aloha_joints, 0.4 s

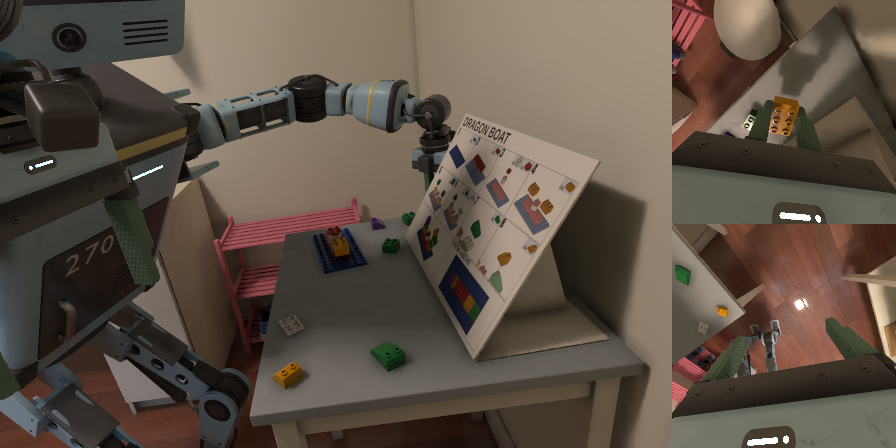R joints 13 133 36 112 129 -81 40, 443 -303 282, 0 0 -100, 0 -100 0, 110. L joints 133 55 -114 65 -78 78 64, 597 499 57, 0 0 -100, 83 -56 0, 30. Torso joints 289. Base. Camera 709 -466 423, -35 86 -39, 94 31 -15
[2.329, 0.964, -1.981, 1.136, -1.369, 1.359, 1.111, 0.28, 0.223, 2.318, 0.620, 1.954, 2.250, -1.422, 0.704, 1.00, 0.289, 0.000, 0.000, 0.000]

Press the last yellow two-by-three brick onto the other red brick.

[2.433, 1.196, -1.946, 1.581, -1.467, 1.451, 0.677, 0.15, 0.223, 2.318, 0.620, 1.954, 2.250, -1.422, 0.704, 1.00, 0.289, 0.000, 0.000, 0.000]
